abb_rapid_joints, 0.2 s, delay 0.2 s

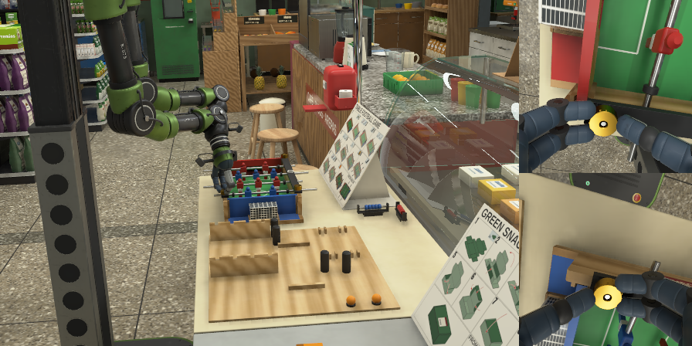R joints -50 3 80 -35 -103 -61, 357 15 888, 1 0 -100, -35 94 0, 16, tips 0 -17 129, 12 17 131, -12 16 130. L joints 40 -4 88 33 -106 57, 355 374 888, 1 0 -100, 7 -100 0, 17, tips 0 18 130, 12 -17 131, -12 -16 131. Torso joints 822. Base. Camera 340 -1878 1559, 6 95 -31, 100 -8 -4
T_ROB_R: MoveAbsJ [-50.3,2.5,80.5,-35.0,-102.6,-61.5], vmax, fine, tool0;
T_ROB_R: g_MoveTo 16.4;
T_ROB_R: Set_thumb [0.0,-17.2,129.4];
T_ROB_R: Set_index [11.5,16.7,130.6];
T_ROB_R: Set_middle [-11.5,16.1,130.5];
T_ROB_L: MoveAbsJ [39.8,-4.0,87.8,33.2,-106.5,57.3], vmax, fine, tool0;
T_ROB_L: g_MoveTo 17.5;
T_ROB_L: Set_thumb [0.0,17.9,129.7];
T_ROB_L: Set_index [11.5,-17.0,130.8];
T_ROB_L: Set_middle [-11.5,-16.3,130.6];
Set_torso [822.0];
Set_base [0.0,0.0,0.0];

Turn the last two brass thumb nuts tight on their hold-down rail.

T_ROB_R: MoveAbsJ [-51.5,-0.9,84.3,-39.0,-91.6,-77.2], vmax, fine, tool0;
T_ROB_R: g_MoveTo 23.4;
T_ROB_R: Set_thumb [0.0,-19.9,129.2];
T_ROB_R: Set_index [11.5,20.3,130.6];
T_ROB_R: Set_middle [-11.5,19.7,130.5];
T_ROB_L: MoveAbsJ [41.7,-7.2,91.0,38.2,-95.8,72.7], vmax, fine, tool0;
T_ROB_L: g_MoveTo 23.5;
T_ROB_L: Set_thumb [0.0,20.7,129.6];
T_ROB_L: Set_index [11.5,-20.0,130.8];
T_ROB_L: Set_middle [-11.5,-19.3,130.5];
Set_base [0.0,0.1,0.0];
